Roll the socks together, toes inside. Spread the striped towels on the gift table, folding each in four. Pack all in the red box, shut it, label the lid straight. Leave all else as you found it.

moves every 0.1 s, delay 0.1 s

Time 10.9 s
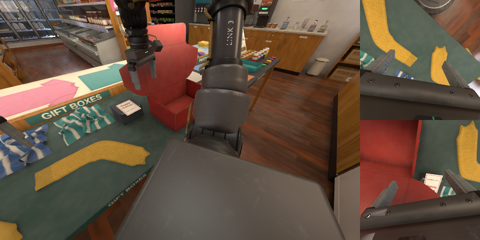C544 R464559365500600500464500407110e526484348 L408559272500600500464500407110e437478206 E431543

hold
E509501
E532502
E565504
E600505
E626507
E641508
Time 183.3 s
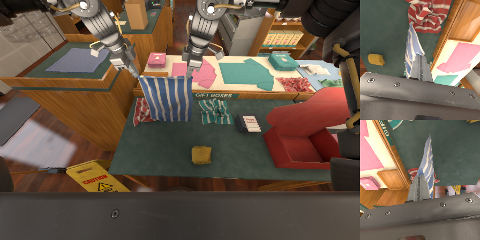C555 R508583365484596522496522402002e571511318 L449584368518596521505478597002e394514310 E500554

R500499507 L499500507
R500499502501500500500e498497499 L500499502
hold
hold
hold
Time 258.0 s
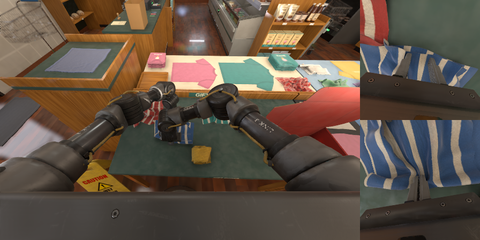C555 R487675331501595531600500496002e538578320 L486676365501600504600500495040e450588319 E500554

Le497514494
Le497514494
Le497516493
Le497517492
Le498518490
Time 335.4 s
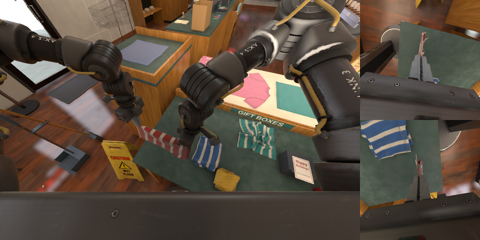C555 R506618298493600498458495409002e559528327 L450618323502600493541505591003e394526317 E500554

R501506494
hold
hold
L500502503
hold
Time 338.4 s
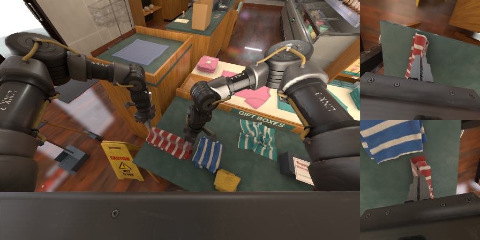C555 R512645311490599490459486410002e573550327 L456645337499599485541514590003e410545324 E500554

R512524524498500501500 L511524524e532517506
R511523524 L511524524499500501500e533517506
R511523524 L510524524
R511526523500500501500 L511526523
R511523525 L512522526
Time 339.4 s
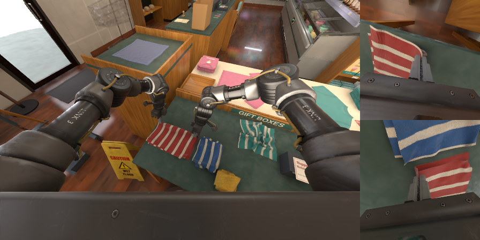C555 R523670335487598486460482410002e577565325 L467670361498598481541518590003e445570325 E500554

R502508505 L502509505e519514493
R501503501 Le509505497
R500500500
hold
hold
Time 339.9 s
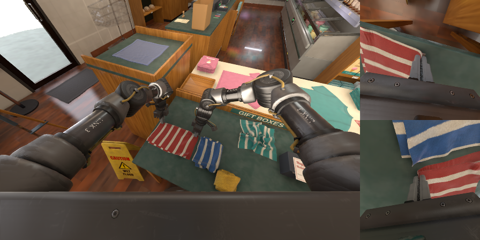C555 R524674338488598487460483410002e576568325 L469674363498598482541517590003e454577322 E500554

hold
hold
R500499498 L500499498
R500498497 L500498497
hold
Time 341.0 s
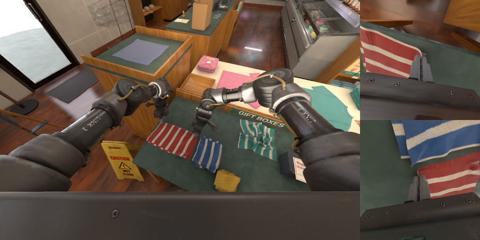C555 R524674337488598487460483410002e577568325 L469674363498598482541517590003e452576322 E500554

hold
hold
hold
hold
R500500500
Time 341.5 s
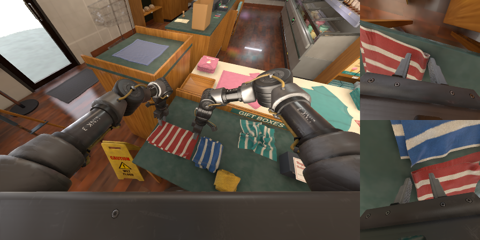C555 R524674337488598487459483410040e576568325 L469674363498598482541517590041e452576322 E500554

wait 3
R500488501501500500500 L499489499
R500477502502500500500 L499477497502501499500
R500472503503497499500 L498471496504504499500
R500476502503493498500 L497475492505507499500
R498481502503488498500 L497481489505512500500
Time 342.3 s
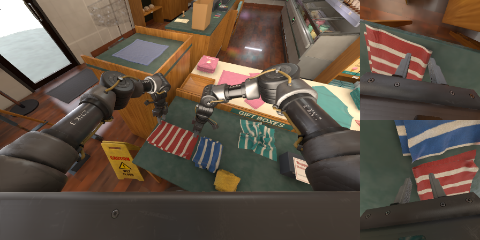C555 R524667338489599489460485409040e578563325 L468667362498599485543515589041e442568325 E500554

R498487503503485498500 L497486487505515500500
R497491503503483498500e485483503 L498490485504517500500
R496492504503483497500e483485502 L498492483504517500500
R494492505503483497500e482488502 L497493481505518501500
R493493505503483498500e485491502 L497494480505517501500
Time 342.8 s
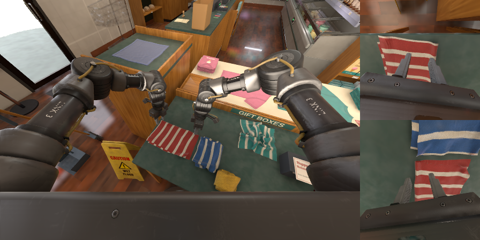C555 R523660340495600492484492402040e573554327 L467660355495600494564507577041e429559326 E500554

R493494505503482498500 L498495480505517501500
R493496505503483498500 L498496479505517500500
R492496505503483498500 L499495480505517500500
R492497506503483498500 L499497479505517501500e493489499
R491498505503483498500 L501499480505517501500
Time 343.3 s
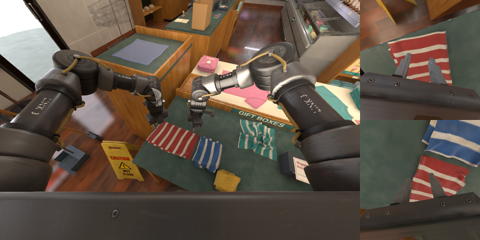C555 R520658342500600497513497401040e565550327 L466657345494600505583502555041e422554326 E500554

R491499505503483498500 L502499481505517501500
R490500505503483499500 L504500482504518500500
R490501506502483499500 L504501483503518500500
R489502506501482500500e491505500 L504503483502518500500
R488503505500482500500e490507499 L506504482502517500500
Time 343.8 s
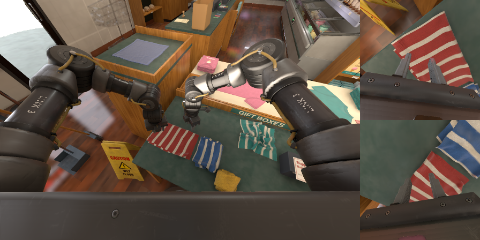C555 R515657345503600501539500408040e558549327 L467657337496599514595499531041e421552326 E500554

R487506505500482500500 L508505482502518500500
R487508506500482500500 L509507481502518500500
R485507507500482500500e484509499 L510508482502518500500
R485509507500483500500e486514498 L511511482502517500500
R484510506500483500500e486518498 L512511482503517500500
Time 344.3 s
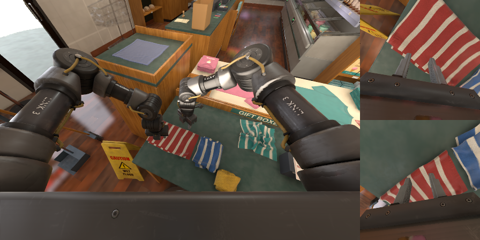C555 R509660348503600502568500426040e551552326 L471660327501598519600499497041e423554326 E500554

R485512507500482500500e486517496 L513512482503518500500
R484513507500482500500e483519496 L513514481502518500500
R483513508501483500500e483518495 L514514482502517499500e506519498
R485512506501486500500e486517495 L511512485502514499500e502521497
R490508504501490500500e489512497 L508509489502510500500e499519498
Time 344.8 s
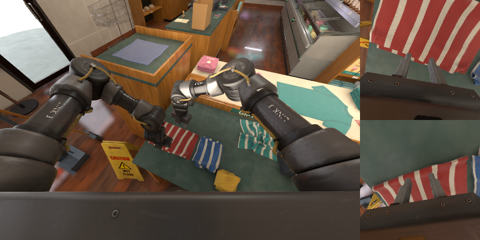C555 R500666352502600502587500450040e543561324 L477666318508597521595500467041e428561326 E500554

R495504502500495500500 L505505495501506500500
hold
L501500500
hold
hold
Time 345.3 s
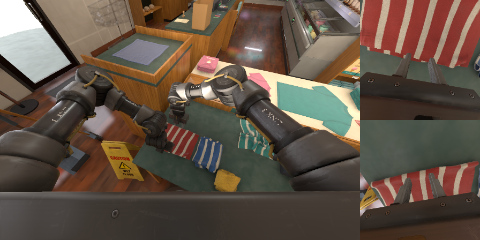C555 R498668353502600503591500458040e540564323 L480669315510597522591500458041e428567326 E500554

R500503500 L499503499499500501500
R500506500499500501500 L500506499497500501500
R499508500498500501500 L500509499497500501500
R500508500498500501500 L500509499497499501500
R499508500e499512498 L500509498497500502500
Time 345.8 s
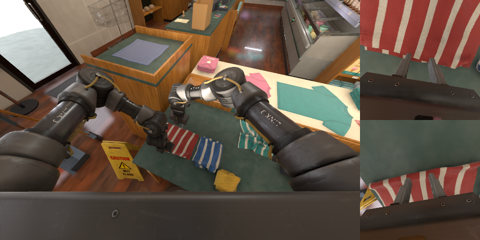C555 R498671353501600501591500458040e540566323 L480672315509598519591500458041e427568325 E500554

R500507500499500501500e501514499 L500508499497500502500
R500505499
hold
hold
hold
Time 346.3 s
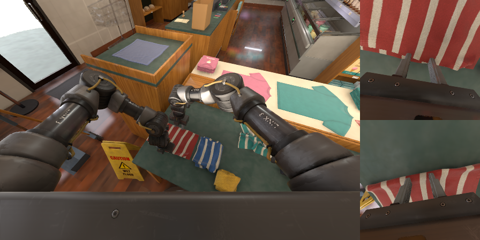C555 R497673353500600500591500458040e540570322 L480674315507598516591500458041e429570325 E500554

R500502500 L499502500
R500504500 L500503500
R500506500 L500504500
R500506501 L500504500
R500506500 L500504499
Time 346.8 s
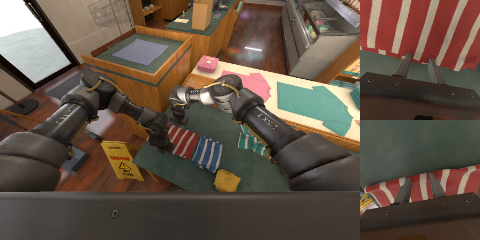C555 R498675353500600500591500458040e539571322 L480675315507598516591500458041e429571325 E500554

R499506500 L500503499
R500504500 L500502500
hold
hold
hold
R500501500500500500496 L500502500500500500496
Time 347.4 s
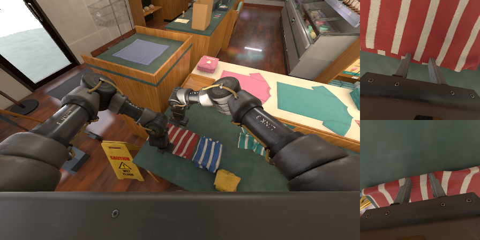C555 R497676353500600500591500458040e538573321 L480676315507598516591500458041e428572325 E500554

hold
hold
R500501500500500500496 L500502500500500500496
R500501500500500500496 L500502500500500500496
R500501500500500500496 L499502500500500500496
R500501500500500500496 L499502500500500501496
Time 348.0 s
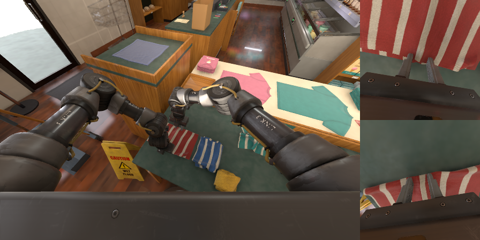C555 R497676353500600500591500458033e538573321 L480676315508598516591500458033e428572325 E500554

R500501500500500500496 L499502500500500501496
R501501500500500500496 L500502500500500501496
R501501500500500500496 L500502500500500500496
R500501500500500500496 L499502500500500500496
R500501501500500500496 L499502501500500500496
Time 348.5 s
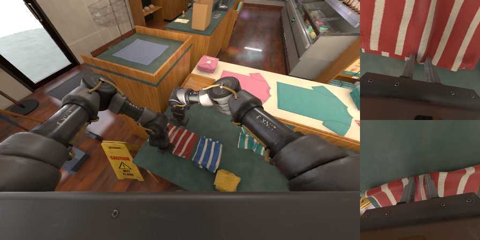C555 R497676353500600500591500458023e539573321 L480676315507598516591500458023e428572325 E500554

R500501501500500500496 L499502501499500500496
R500501500500500500496 L499502500499500501496
R500501500500500500496 L499502500500500501496
R500501500500500500496 L500502500500500500496
R500501501500500500496 L500502500500500500496
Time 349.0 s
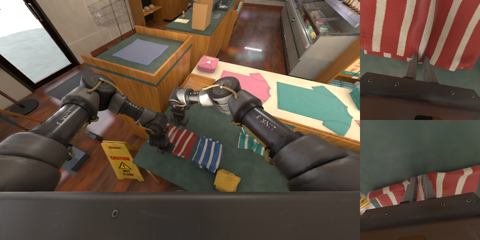C555 R497676353500600500591500458014e539573321 L480676315507599515591500458014e428572325 E500554

R500501500500500500497 L499502500500500500497
R500501500500500500497 L499502500500500500497
hold
R500501501500500500497 L500502500500500501497
R500501501500500500505
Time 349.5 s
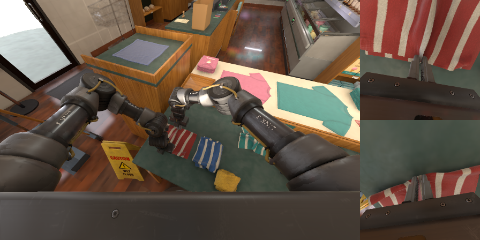C555 R497676353500600500591500458009e539573321 L480676315508598516591499458006e428572325 E500554

R500501501500500500505
hold
hold
L500502500500500500505
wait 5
R500494500500500500492 L500495500500500500492
R500485500501500499500 L500486501
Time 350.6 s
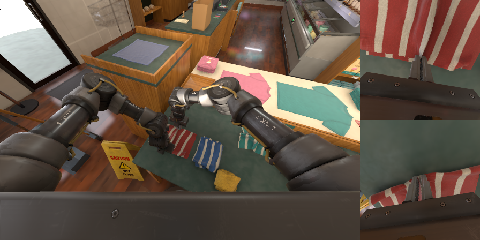C555 R497676353500600500591500458008e538573321 L480676315507598516591500458003e428572325 E500554

R499475501 L499476501
R498468501 L498469500
R497465501501500500500 L497465500e498469504
R496464501 L497465501501499499500e498467503
R495465502501500499500 L496465502e495468502
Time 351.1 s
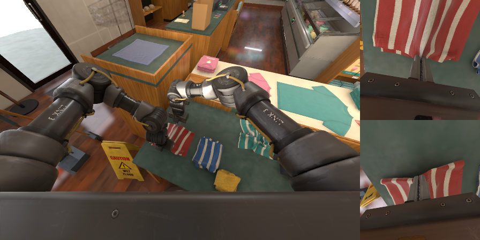C555 R497665353500600501591500458002e541564324 L479665315507598516591500458002e427562326 E500554

R494465503 L494466503501500499500e491470499
R493465503501500499500 L492465503501500500500
R492466503 L492466504501500500500
R492467503501500500500 L492467503
R491467504501500500500 L491468504
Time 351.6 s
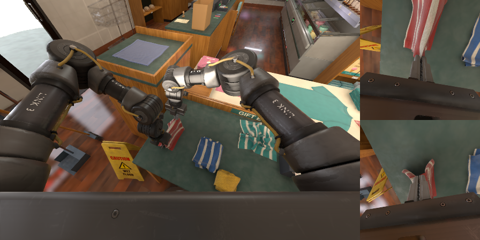C555 R494648354502600503591500458002e541553324 L476648316509598518591500459002e424547326 E500554

R492474504 L492474504
R494482503501500499500 L494482503500500500500
R496490502 L497490501
hold
hold
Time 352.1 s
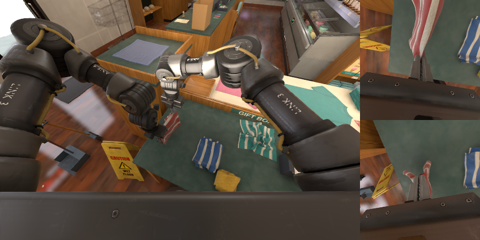C555 R490636356502600505591500458002e538545323 L473636318509598519591500458002e419537325 E500554

hold
hold
hold
hold
hold
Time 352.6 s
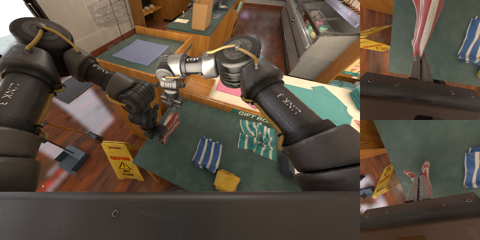C555 R490636356502600505591500458002e537545323 L473636318509598519591500458002e418537325 E500554

hold
hold
hold
hold
hold
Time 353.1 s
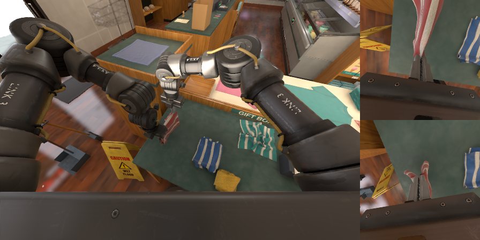C555 R490636356502600505591500458002e537545323 L473636318509598519591500458002e418537325 E500554

hold
hold
hold
hold
hold
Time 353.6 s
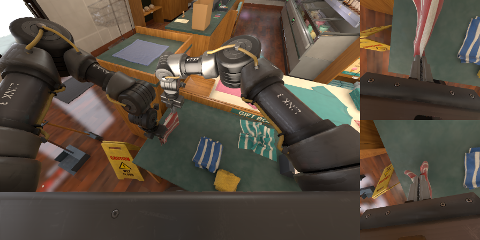C555 R490636356502600505591500458002e537545323 L473636318509598519591500458002e418537325 E500554

R504506498501500502500 L504506498
R509512496502500505500 L509512496
R516520493503500507500 L515520493
R520524492503500508500 L520523492e528520505
R522526490503500507500 L522526490e530521504
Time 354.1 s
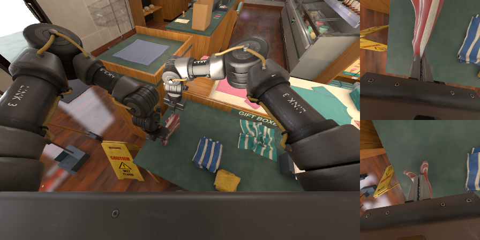C555 R493641355497600507591505458002e546548325 L476641317509598519591500458002e423541326 E500554

R522526490502500505500e535516504 L522526489
R522525489502500504500e531513502 L522525489
R521524489501500503500e529513500 L522525489
R522526489501500503500 L522526489
R523527490501500503500 L523526489
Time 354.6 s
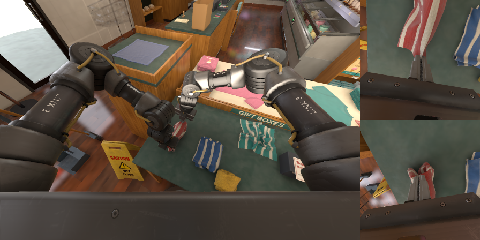C555 R504653350489599511590515459002e564555327 L487653312509598519591500458002e438552327 E500554

R524526490 L523525490
R523526489 L523526489
R521527490 L521527490
R519527491 L519527491
R514523493 L514523493
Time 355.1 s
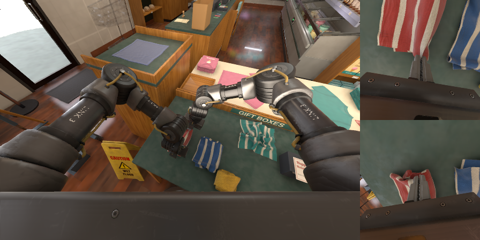C555 R515666345486598512589518459002e575564326 L498666306509598519591500458002e450565325 E500554

R510517496 L510517495e506520495
R505509498 L504509498e500513497
hold
hold
R500501500
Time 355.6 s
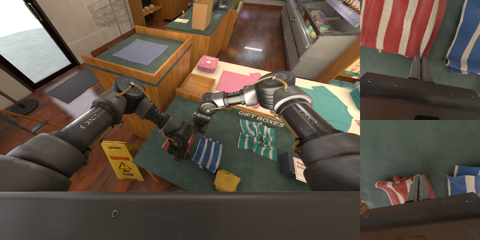C555 R519673342486598512589518459002e579569324 L502674304509598519591500458002e453573322 E500554

hold
R500501500500500500530 L500500500500500500530
hold
hold
hold
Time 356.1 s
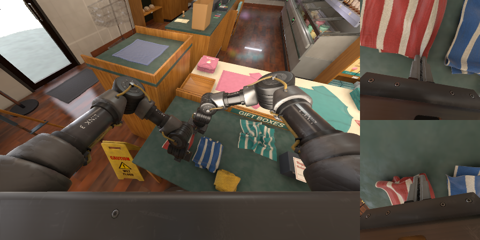C555 R520674343486598512589517459009e579570324 L502674304509598519591500458007e453573322 E500554

hold
hold
hold
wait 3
R500492500500500499500 L500492499
R501484500499500498500 L499484498
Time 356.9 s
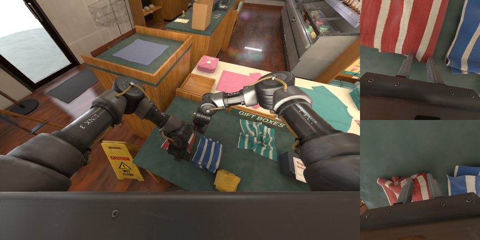C555 R520674342486598512589517459032e579570324 L502674304509598519591500458032e454573322 E500554

R501476500499500498500 L499476497
R500472499499500497500e496476504 L497473496500498500500
R496471500498500497500e491476504 L494472498499495501500
R492472503498500496500e485477504 L489473501498492501500
R485475505498500496500e478481504 L482475505498491501500
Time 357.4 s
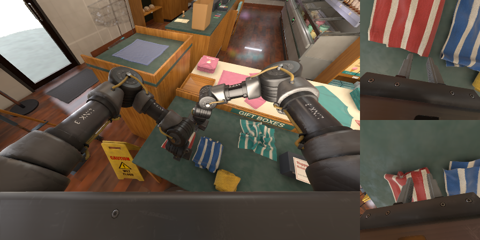C555 R519663342490599510590513459032e577561326 L501663303508598519592500461032e454565324 E500554

R481477506498500496500e475482503 L476477507498491501500
R481482506499500497500 L478482507499492501500
R485487505499500498500 L482487506499494500500
R492495502 L491495503
hold
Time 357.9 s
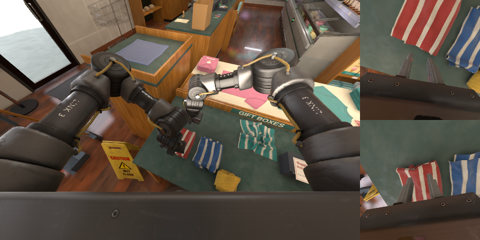C555 R513653345495600508591508458032e567554327 L493653306505598517596500473032e446556326 E500554

hold
hold
hold
R497504496499500499468 L501506504502502500468
R494509493498500499500 L502514509505504499500
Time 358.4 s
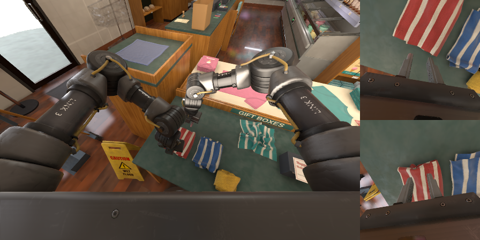C555 R511652345496600507591507458032e566553327 L491652306505598517597500475032e445555326 E500554

R491516490497500498500 L504523514508507497500
R490520489497500498500 L505527516510509496500
R491524489496500498500 L505528515511510496500
R493526492496500498500 L504526511511509496500
R497528495496500499500 L503525506509506497500
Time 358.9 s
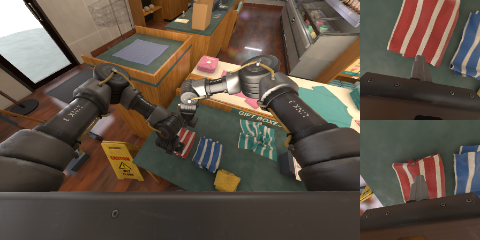C555 R508659341498600503591503458000e559559327 L492662312510596527594500465000e443566325 E500554

R499529497497499500500 L502523503506503498500
R500525498497500501500 L501518502503501498500
R499519499 L500513501
R500509500 L500506500501500499500
hold
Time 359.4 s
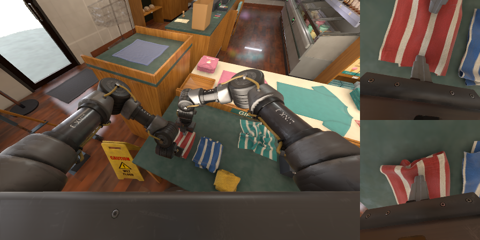C555 R506673339499600497591500458000e555569325 L493673315517592536591500458000e439576324 E500554

L501500499
hold
R500500500
R500502500 L500501500
R500504500 L500503500
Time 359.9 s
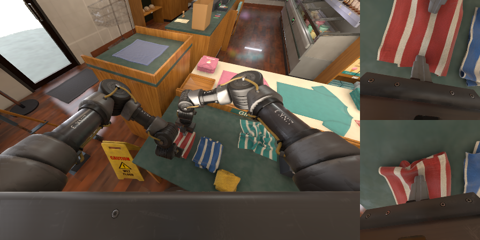C555 R506674339499600497591500458000e555570325 L494674315517591537591500458000e439577323 E500554

R500506499 L500504500
R500507500 L500505500
R500506500 L500504500
hold
hold
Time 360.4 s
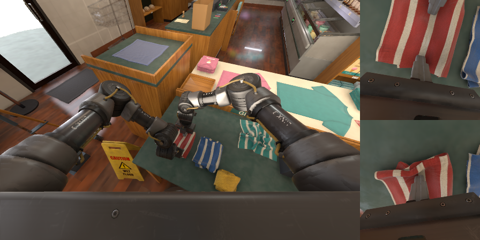C555 R506676340499600497591500458000e554572325 L494675315517591537591500458000e439578323 E500554

hold
R502501499 L502502499e505500500
R505501497 L505502497e509500500
R509501496 L508502496
R512501495e511496501 L511502495
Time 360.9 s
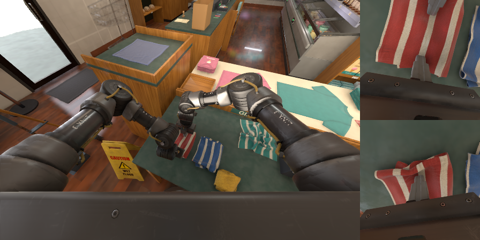C555 R507676339499600497591500458000e556571325 L495675314517591537591500458000e441577323 E500554

R513501495 L512502494
R512501495 L512502494
R510501496 L509502496
R507501497 L507502497
R504501498 L504502498
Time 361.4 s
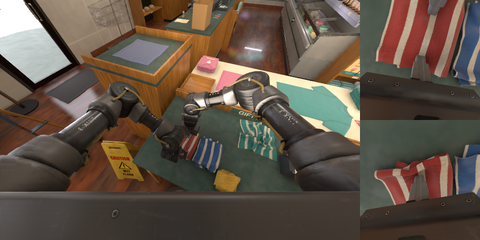C555 R512676337499600497591500458000e561571325 L500675312517591537591500458000e447578322 E500554

hold
hold
hold
R498501501 L498502501
R494501503 L494502502
R490501505 L489502505
